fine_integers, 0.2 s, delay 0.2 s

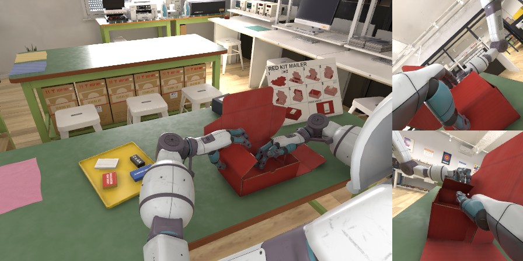R 627 -171 0, -13 53 -84, 39 81 44, 0, tips 71 128 91, 30 112 155, 6 123 157. L 661 0 110, 5 -68 -73, 14 73 -67, 97, tips 21 2 153, 30 -115 155, 5 -115 154. Base. Camera 54 486 685, 75 -41 -53, -48 -88 -1
62700,-17055,-46,-5135,-27558,-7534,0,7112,12790,9131,3017,11217,15453,571,12266,15746,66080,-37,11034,1714,28273,-11159,9660,2144,168,15282,2980,-11531,15451,543,-11533,15447,0,0,0

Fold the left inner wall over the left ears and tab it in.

62525,-16959,-605,-5158,-27460,-7638,0,7173,12753,9153,3016,11192,15455,535,12068,15773,66170,-95,10930,1705,28257,-11209,8796,2147,-123,15306,2980,-10763,15451,543,-10869,15448,6,-3,0
